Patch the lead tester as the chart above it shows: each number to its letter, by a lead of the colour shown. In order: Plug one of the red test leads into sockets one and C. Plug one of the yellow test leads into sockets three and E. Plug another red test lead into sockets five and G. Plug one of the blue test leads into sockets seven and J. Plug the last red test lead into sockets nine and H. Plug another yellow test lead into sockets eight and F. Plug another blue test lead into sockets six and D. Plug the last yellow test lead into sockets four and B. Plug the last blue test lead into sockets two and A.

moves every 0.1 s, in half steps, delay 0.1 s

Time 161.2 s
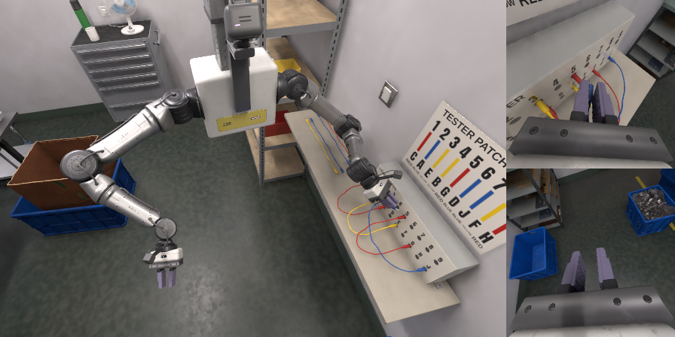C550 R423709299508547412400500491021e359645373 L629703368568547444436500423010e610696473

L517500522500496500500 B499497491
L514500518 B500497492
L516500514500498500500 B500498493
L513498511500498500500 B500498494
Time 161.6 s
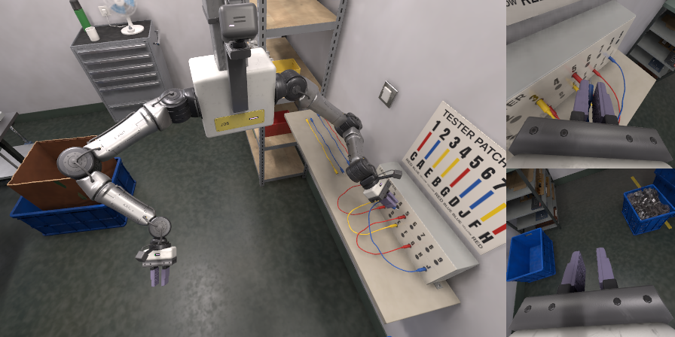C550 R417709301505547412400500494021e355645377 L628703368568547444437500423010e610693473

L510500513500498500500 B500498495
L507500509500498500500 B500498496
L505500506 B500499497
L504500504
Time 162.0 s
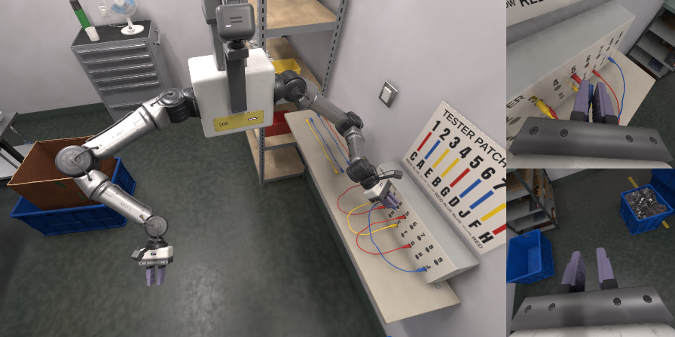C550 R414709301504547412400500495021e353645378 L628702368568547444436500423010e610692473

B500500499
hold
hold
L500500500
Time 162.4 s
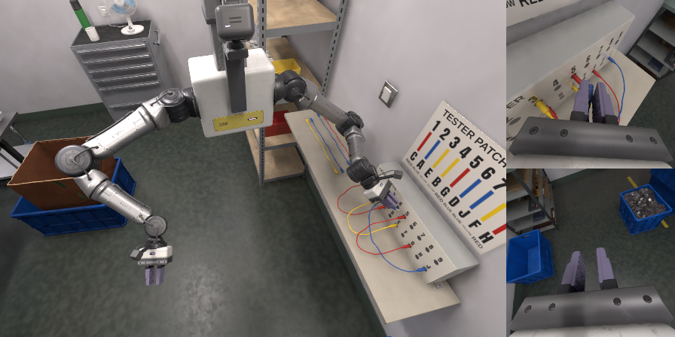C550 R413709301504547412400500496021e352645379 L629702368568547444436500423010e610692474

hold
hold
hold
L506504483500490500500
L512510466500476500500
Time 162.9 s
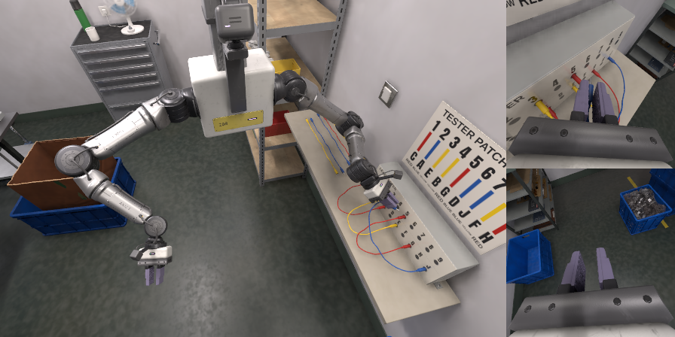C550 R413709301504547412400500496021e352645379 L629702368568547444436500423010e610692474

L514514450500460500500
L517518442500446500500
L517518442500438500500
L514516444500436500500
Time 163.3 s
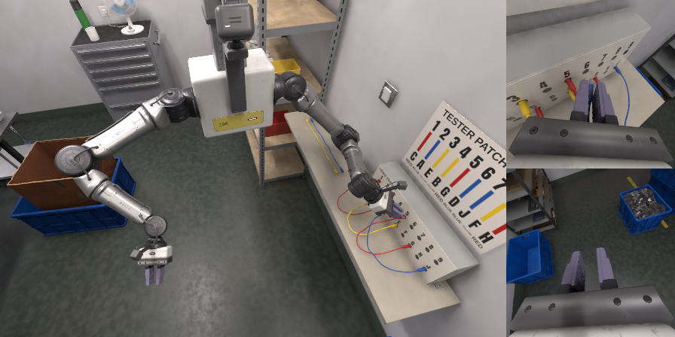C550 R413709301504547412400500496021e352645379 L632706358581547465460500408010e602700454

L514516446500438500500
L514518444500442500500
L520528449500454500500
L529540456500468500500
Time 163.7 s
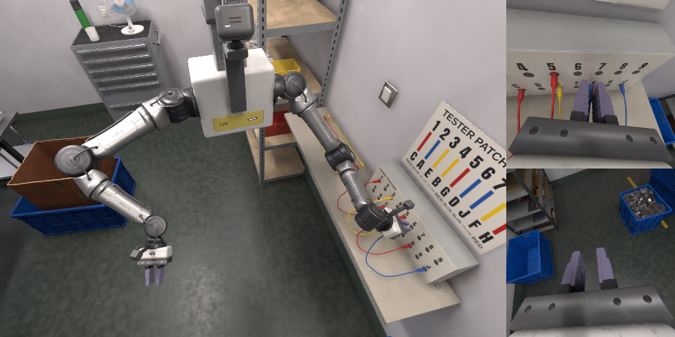C550 R413709301503547412400500496021e352645379 L636710346588547505506500400010e588698425

L530538478500484500500
L520528496500494500500
L512516503
L504506502
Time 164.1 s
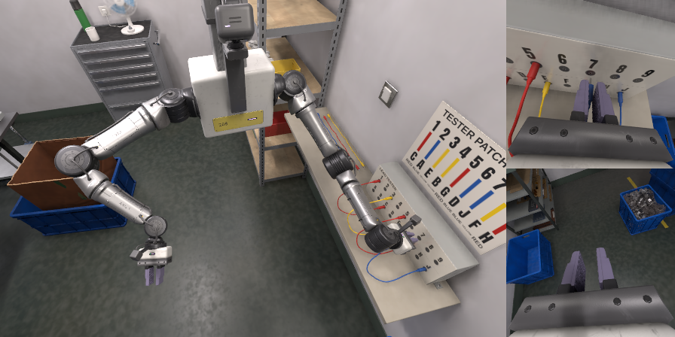C550 R413709301504547412400500496021e352645379 L641717340586547519521500402010e582691411

hold
hold
L508502503
L515502504
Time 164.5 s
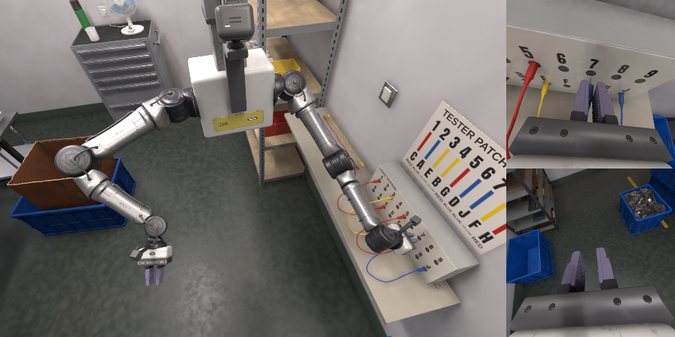C550 R413709301504547412400500496021e352645379 L642717340586547519521500402010e582691411

L517500504
L517498504
L519498504
L523498507
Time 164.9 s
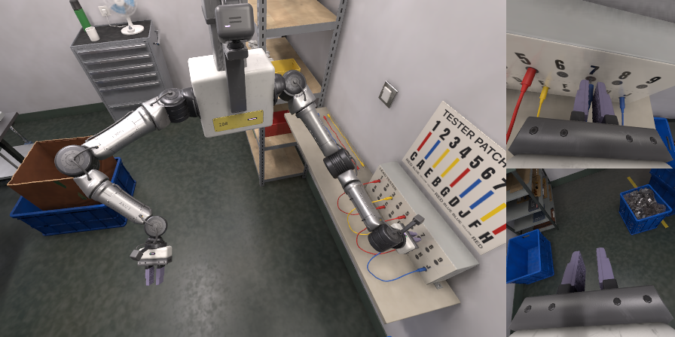C550 R413709301504547412400500496021e352645379 L645718341586547519521500402010e584690411

L529496509
L531496510
L529496511
L523496509500500496500
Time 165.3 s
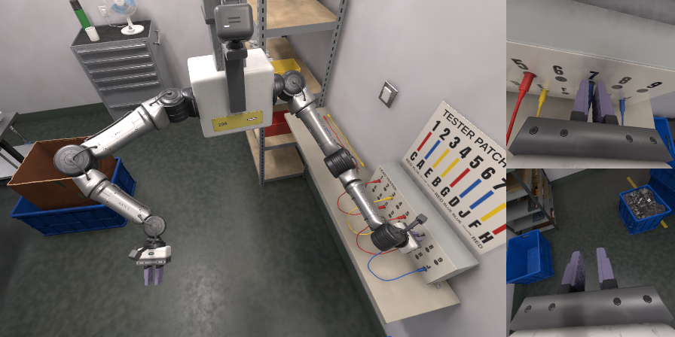C550 R412709301503547412400500496021e352645379 L647718342586548518521500402010e585689411

L513496505
L508498503
L506498503
hold
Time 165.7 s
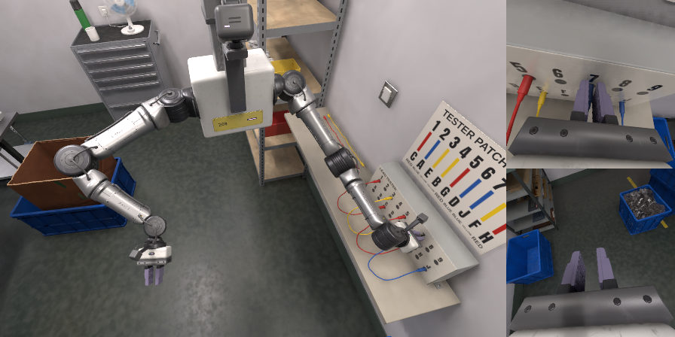C550 R413709301504547412400500496021e352645379 L647717342586548518520499402010e585690412

hold
L502500502500500500500
hold
hold
hold
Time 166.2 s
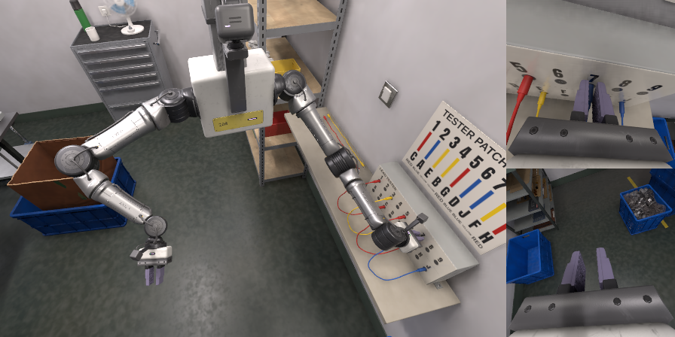C550 R413709301504547412400500496021e352645379 L647717342586548517520499402010e585690412

L500500500500500500500
hold
hold
hold
L500500500500500500510
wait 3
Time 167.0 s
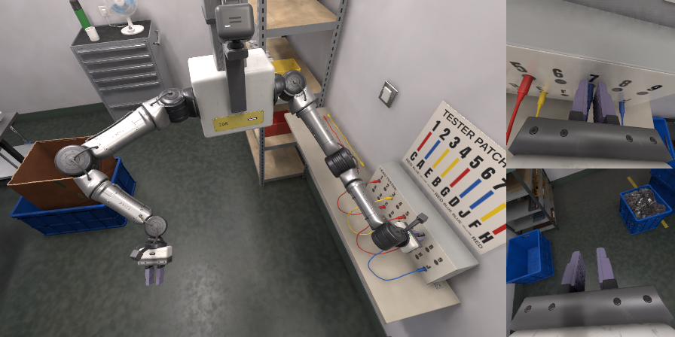C550 R413709301504547412400500496021e352645379 L647717342586548518520499402017e585690412

hold
R507500505 L494494499
R516500512 L486484498502500498500
R531500521 L466472498502502498500
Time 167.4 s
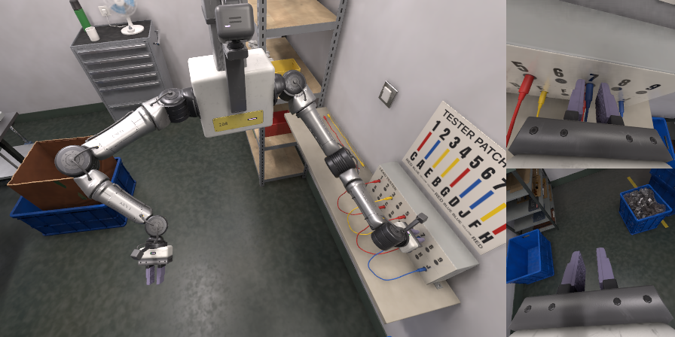C550 R414709302504547412400500496021e352645379 L646716342586548518520499402020e585690412

R546500531 L441464497500508500500
R553502538 L426470506500514500500
R555502540 L422484521500522500500
R557500540 L419496531500528500500
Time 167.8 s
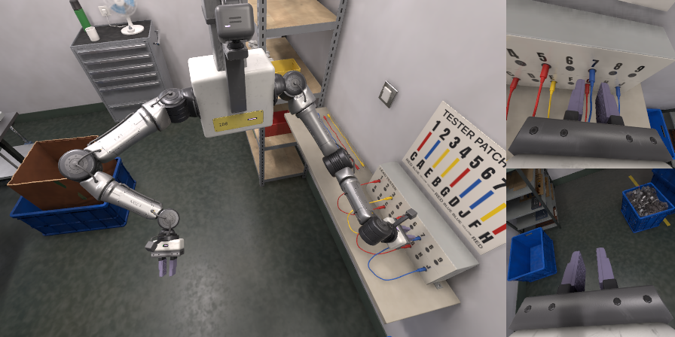C550 R424709309504547412400500496021e355647376 L633710342588547511512499401020e584695417

R557500540e531506472 L417498532502532500500
R557500540 L413500528502534500500
R557500538 L410500524500536500500
R557502540 L406502523500538500500
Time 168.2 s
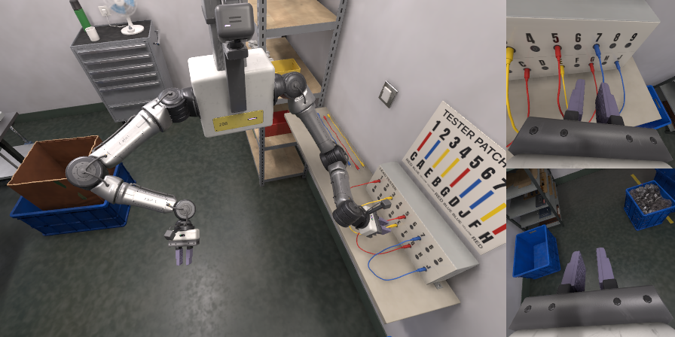C550 R437709318504547412400500496021e362649370 L614709348587547489487500401020e586704431

R557500540 L402502523500540498500
R557500538 L398500524500540500500
R555500538 L394500526500540500500
R555500538e555514472 L393500528500538500500
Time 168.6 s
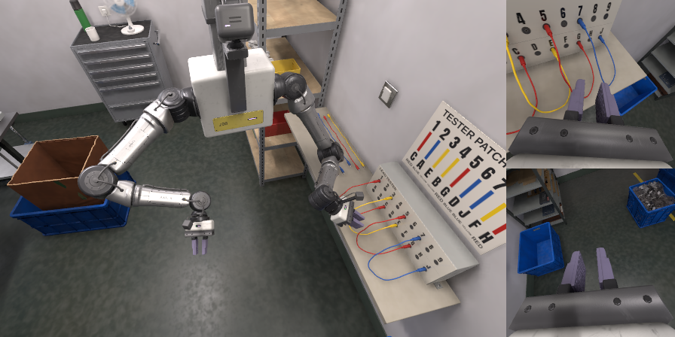C550 R449709326504547412400500496021e371653364 L592709354580547463459500409020e586710442

R557500540 L391502533500536500500
R555500538 L392500539500532500500
R552502536 L394500544500528500500
R541500527 L412500540500520500500
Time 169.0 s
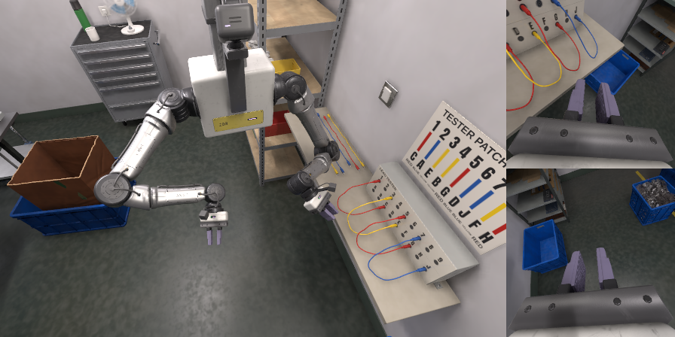C550 R461709335504547412400500496021e383657359 L569709362569547444437500422020e583714449

R526500519 L437502529500512500500
R513500509 L464500516500506500500
R506500503 L487500506
L498500500500502500500
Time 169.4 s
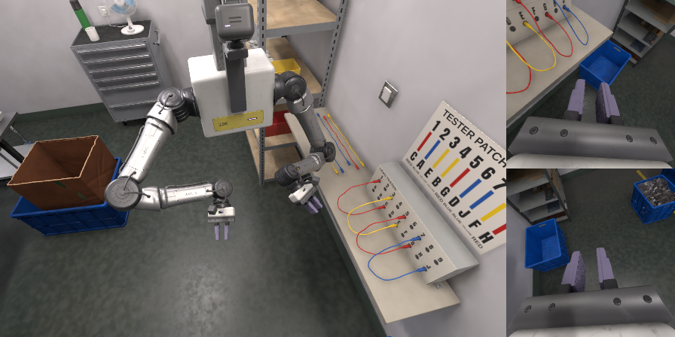C550 R466709339504547412400500496021e391660357 L557709367564547439431500428020e580716452

hold
hold
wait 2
R498500500
hold
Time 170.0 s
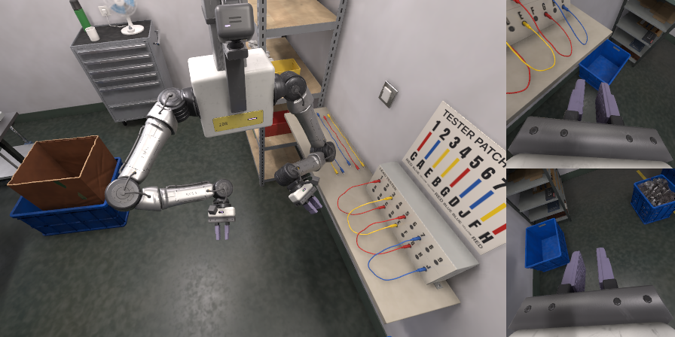C550 R466709339504547412400500496021e391661356 L557709367563547438430500428020e580716452

hold
hold
Le479514510
Le452530524
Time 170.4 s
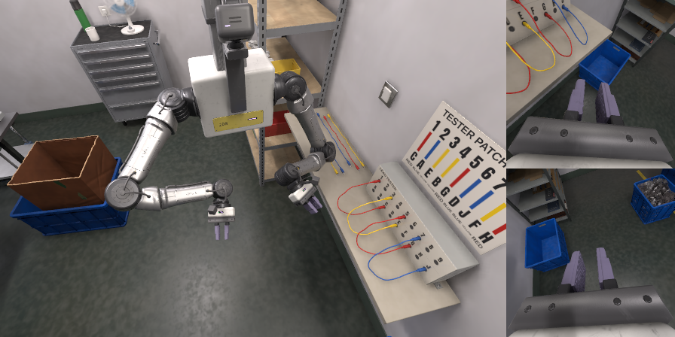C550 R466709339504547412400500496021e391661357 L557709367563547438430500428020e580716452

Le435536530
Le429536530
Le425532529
Le427526527
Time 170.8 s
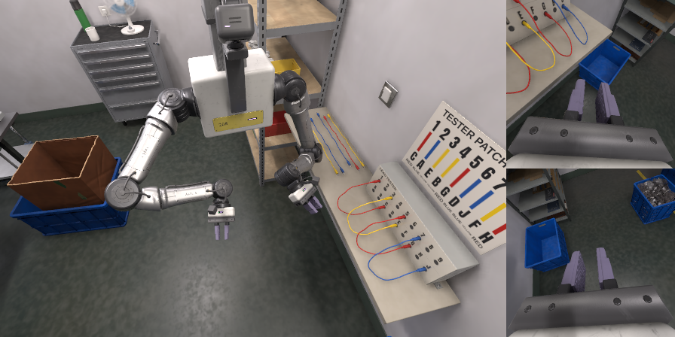C550 R466709339504547412400500496021e391661357 L557709367563547438430500428020e567723458

hold
hold
L502500500
hold
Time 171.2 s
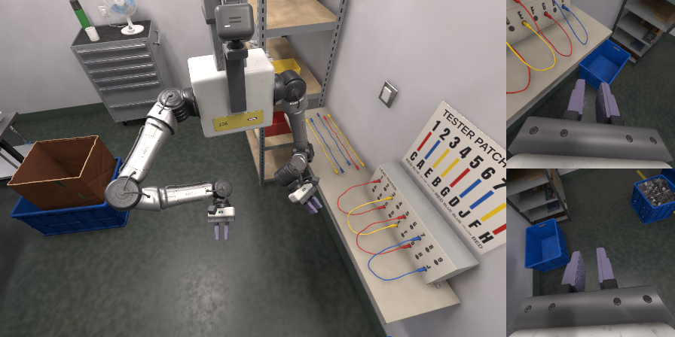C550 R466709339504547412400500496021e391661357 L557709367563547438430500428020e558727461

hold
B500500501
B500500504
B500500510
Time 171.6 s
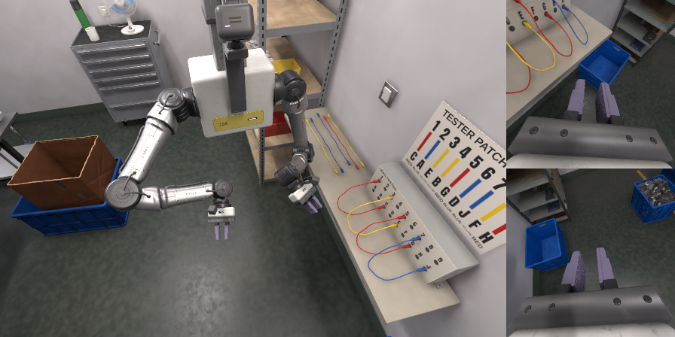C550 R466709339504547412400500496021e391661356 L557710368564547439431500428020e558727461

B500499517
B500499525
B500499531
B500499538
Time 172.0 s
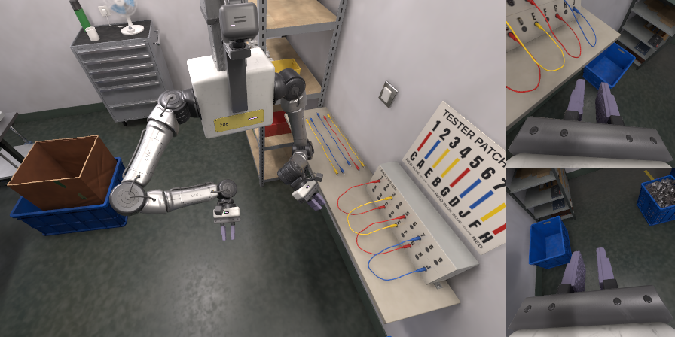C550 R473709338509547412401500490021e396661352 L563710373567547442435500424020e558727465

B500498544
B500498549
B499498554
B499498560
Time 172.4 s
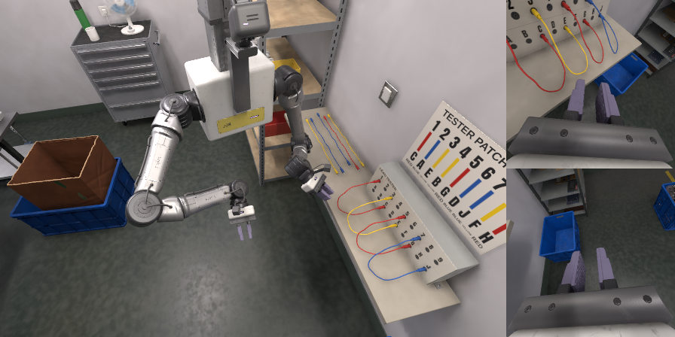C550 R490709339521547414403500476021e411661343 L574710385574547452446500416020e557727476

B500498565
B500497570
B499497573
B498497576
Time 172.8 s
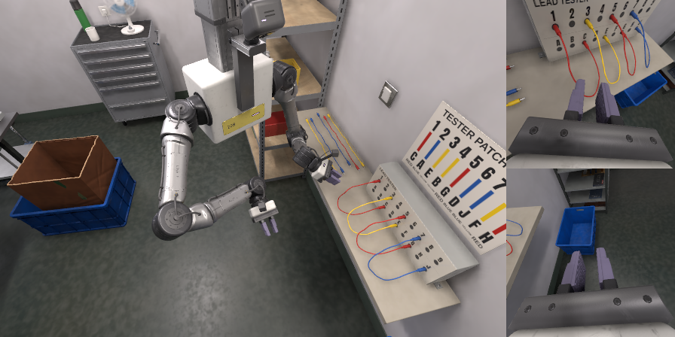C550 R515709344538547420410500457021e435661332 L587709407582547468464500407020e552727491

B498497578
B498497581
B499497582
B498497583
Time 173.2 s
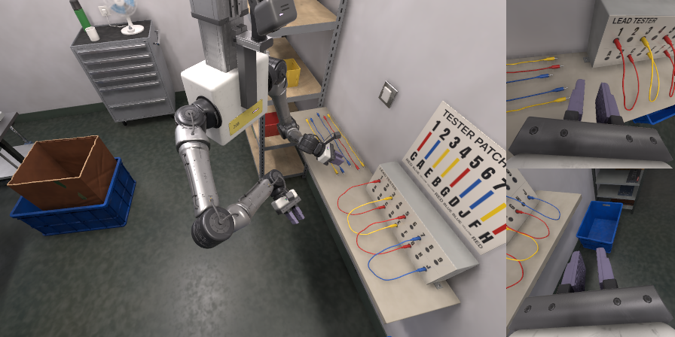C550 R541709358556547432423500436021e466661327 L596710436588547489488500401020e542727509

B497498583
B498498584
B498498583
B497498582
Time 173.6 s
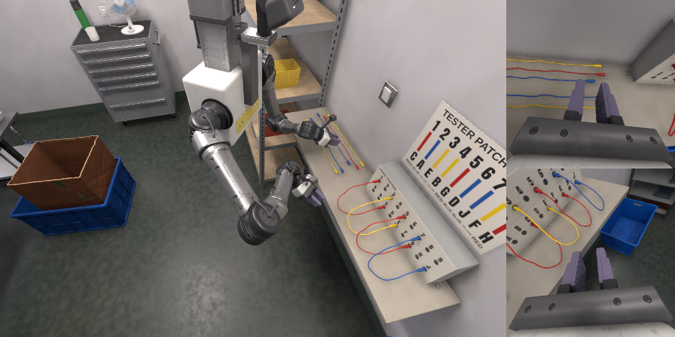C550 R565710379571547448441500419021e500661330 L598710468588547511513500401020e528727525

B497498580
B498498576
B498499573
B498499570
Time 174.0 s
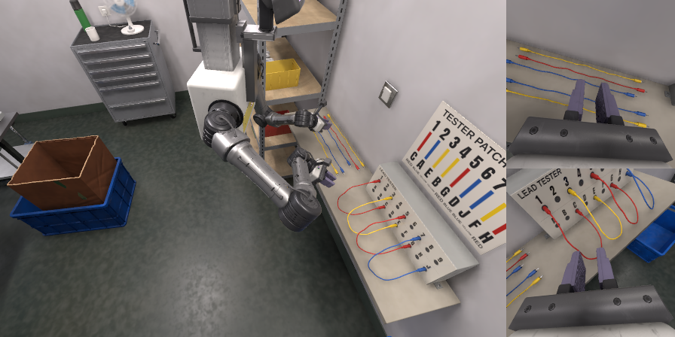C550 R581710403582547467462500407021e531661340 L593710498582547532536500407020e510727537

B498499566
B498500562
B498500556
B498499551
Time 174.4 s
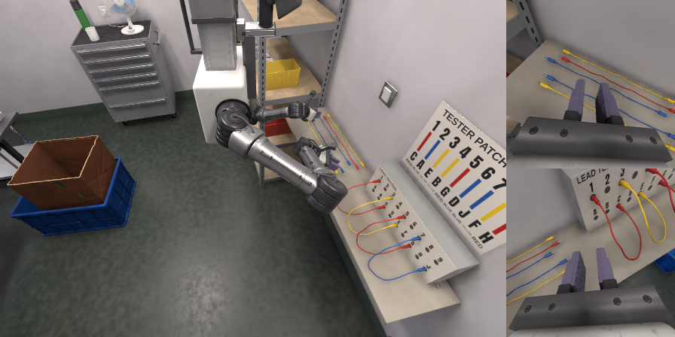C550 R590709427587547484481500402021e553661355 L583710522574547548554500416020e493727544

B499499545
B499500539
B499500533
B499500526
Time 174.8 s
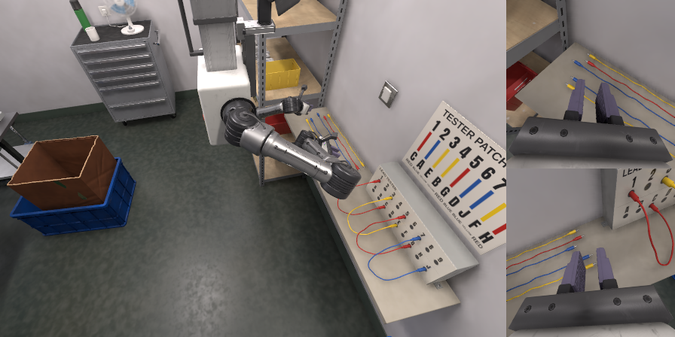C550 R594709443588547495495500400021e567661368 L574710536567547557565500424020e481727546

B500500519
B500500513
hold
hold
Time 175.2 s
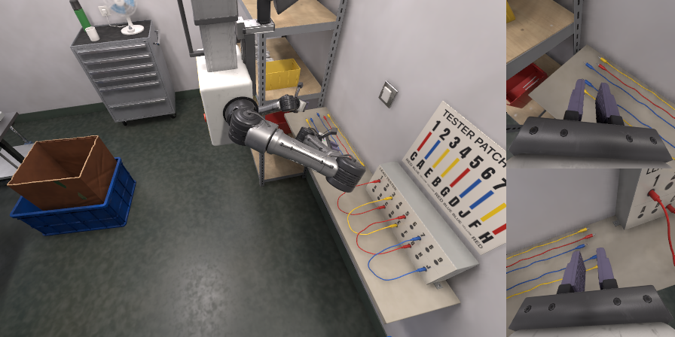C550 R594709450588547500500500400021e573661375 L569710542564547561569500427020e476727547

hold
hold
hold
R515506504500504500504 L515506506500496500500
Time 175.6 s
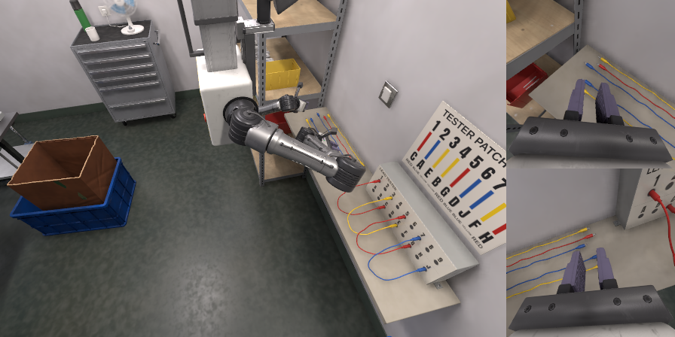C550 R594709449588547500500500400021e573661375 L569710542564547561569500427020e476727547

R533514508500510500500 L531514510500492500500
R555522510500522500500 L553522522500484500500
R567530508500532500500 L564530531500474500500
R571534502500540500500 L565534537500466500500
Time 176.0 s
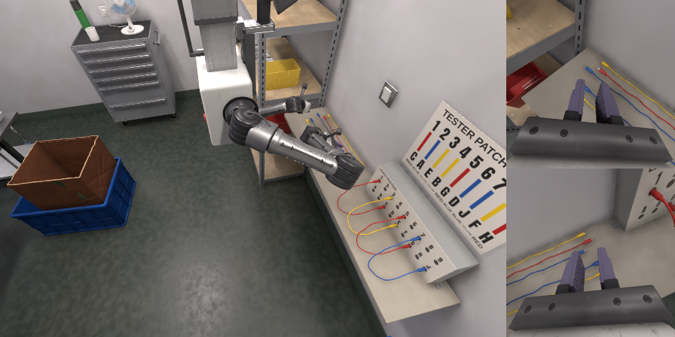C550 R603713451587547489488500401025e574663379 L578713545558547567575500434020e481726545

R566536496500546500500 L560536535500464500500
R560536493500550500500 L554536534500462500500
R552536494500550500500 L550534532500458500500
R546534499500550500500 L548534531500458500500
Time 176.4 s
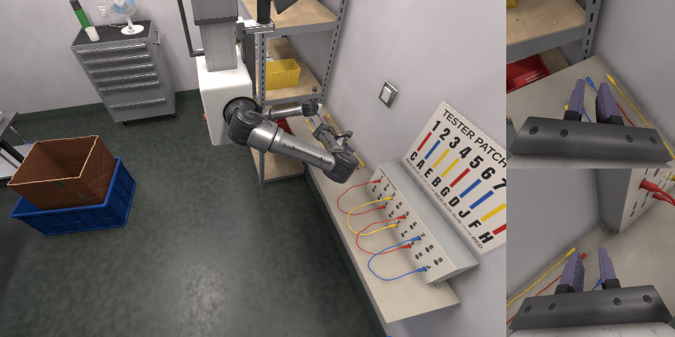C550 R617721450578547460454500411025e575670391 L591721553537547580591500458020e496724538

R543536503500550498500 L549536525498460500500
R539542510500546498500 L551542520498464500500
R538546514500540500500 L550546514500470500500
R534552512500530500500 L544552511500476500500
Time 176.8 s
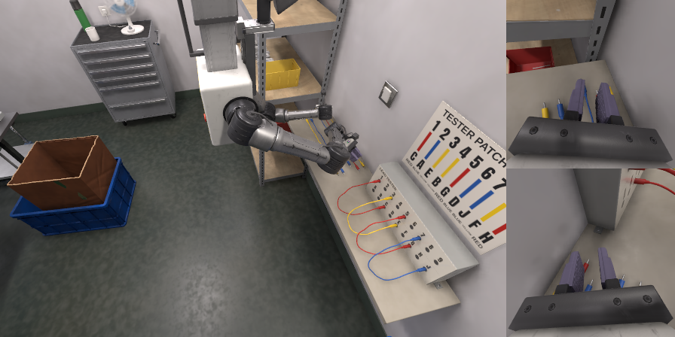C550 R627730451559547434426500433025e574677408 L602730559513547587599500486020e513717531

R529556511500518500500 L537554508500484500500
R521546508502508500500 L527546505
R513530507 L516530502
R508514503 L506516499498500500500
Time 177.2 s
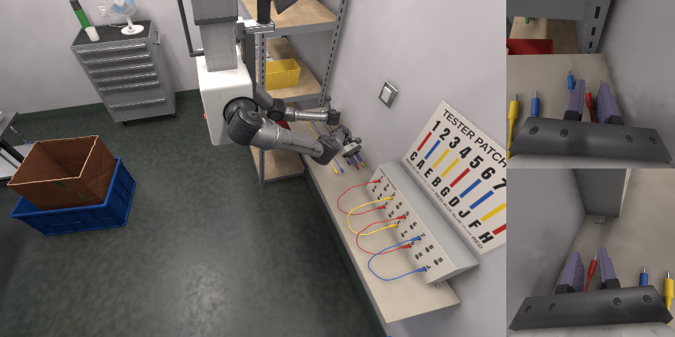C550 R632740453550547428418500443025e569683424 L609740560504546589600500496020e526708527

hold
hold
hold
R502508500498500500500 L502510502
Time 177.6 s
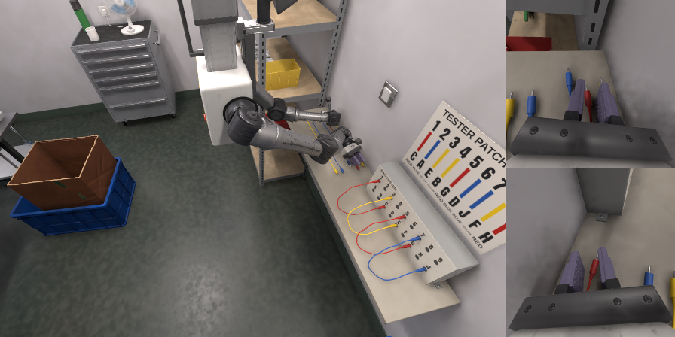C550 R633741453551547428418500443025e568683426 L609741560503547588600500496020e527707527

R504518502498502500500 L506520501500500498500
R504524502 L504524500
R500524502 L502522500
R498520500 L500518498
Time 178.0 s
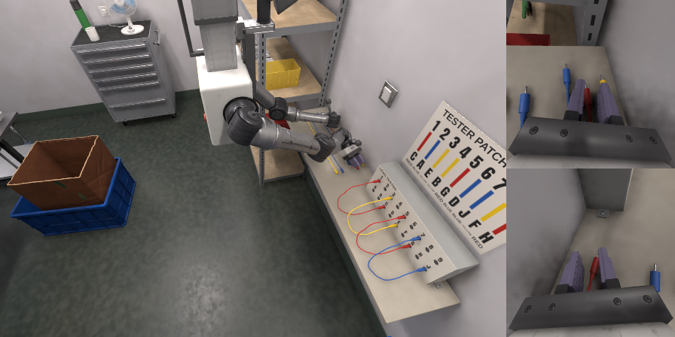C550 R634745453550547427418500443025e567685430 L610745560504547588600500496020e529706526

R500512500 L500514498
R502506500
hold
hold
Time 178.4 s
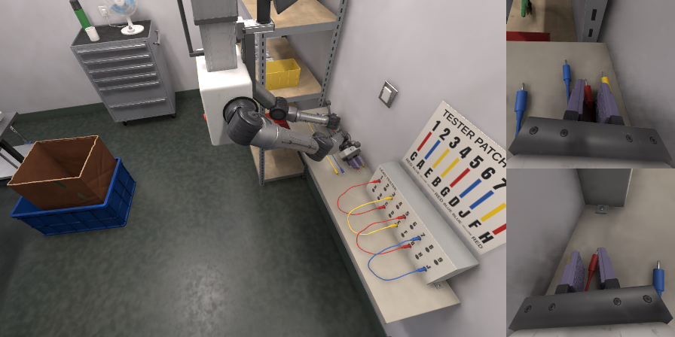C550 R634747454550546427418500443024e565686432 L610747560504547588600500496021e530705526

hold
L500504500498500500479
hold
hold
hold
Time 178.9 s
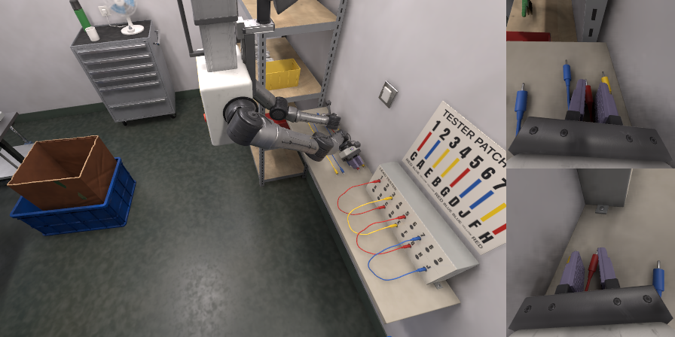C550 R634747454550546427418500443024e565686432 L610747560503547588600500496014e530705526

hold
hold
R500504500500500500476
hold
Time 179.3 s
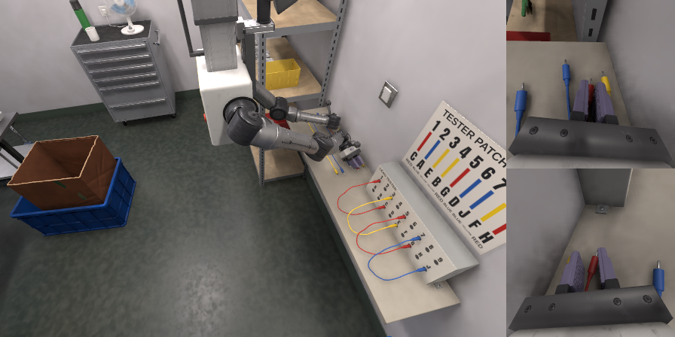C550 R634747454550546427418500443024e565686432 L610747560503547588600500496011e530705526

hold
hold
hold
hold
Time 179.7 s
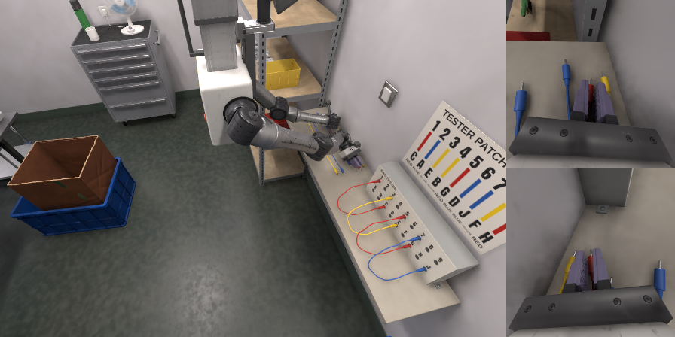C550 R634747454550546427418500443011e565686433 L610747560503547588600500496011e530705526

R498502498 L498502500
R496492496 L496492500
R494476497500498502500 L494476499
R494450499500492500500e530472448 L491450495500504500500
R492430499500486500500 L490430487502512500500
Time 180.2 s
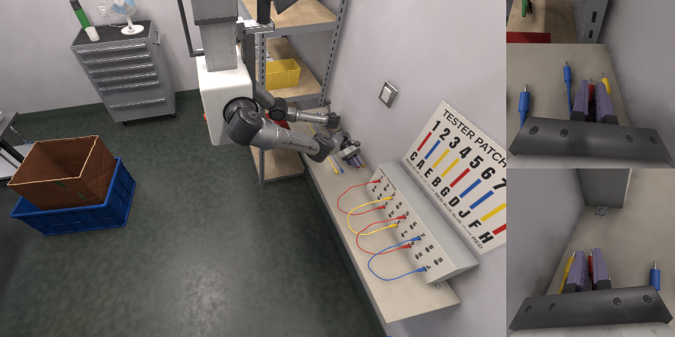C550 R633745454550547427418499443011e567685429 L609745560504548588600500496011e528706526

R483422494500478500500 L479422474502518500500
R473422489500470500500 L467422459502524500500
R464436482500464500500 L459438444502530500500
R459452479498462500500 L456454435502532500500
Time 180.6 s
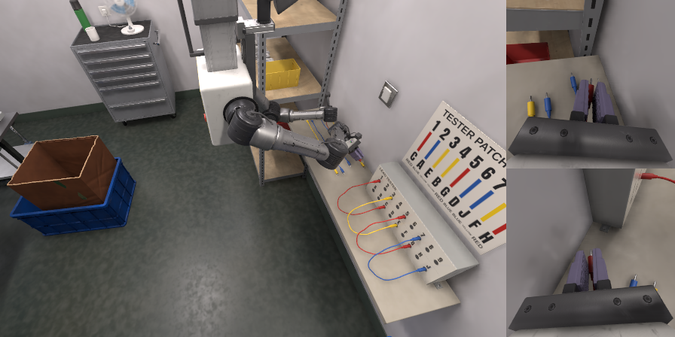C550 R629729453562547437429500430011e574677411 L605729554516547587598499483011e518714528

R454464481498458500500 L455464427502534502500
R448470484500456500500 L455470421500534502500
R442472487500456500500 L452472417500536500500
R438472487500456500500e496462428 L450474413502536500500
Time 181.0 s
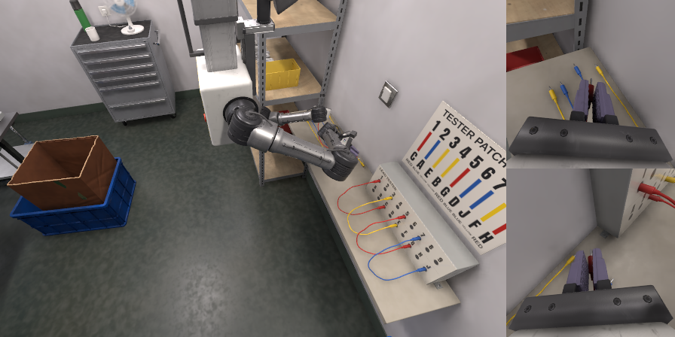C550 R619720449579547459454500411011e575670392 L596720539537547580591500458011e505722527

R434472485500458502500e492464432 L446474412502534500500
R430472484500460502500 L444472412500530500500
R425474480500466500500 L440472416500526500500
R429476476500472500500 L439476424500522500500
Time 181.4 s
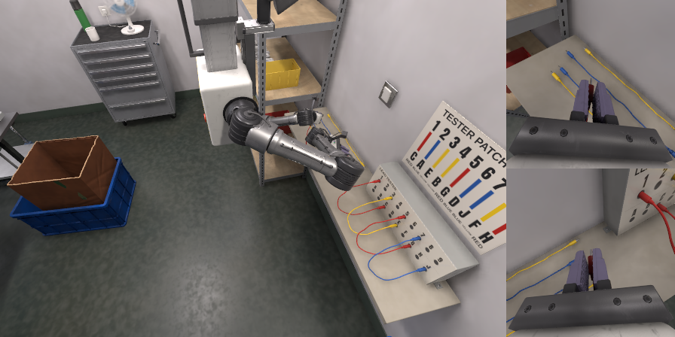C550 R605714446587547486484500401011e573663376 L584714520556547568577500437011e493726525

R445480480500482500500 L453482443500516500500
R466488486500490500500 L470488463500508500500
R485494494 L486494485
hold
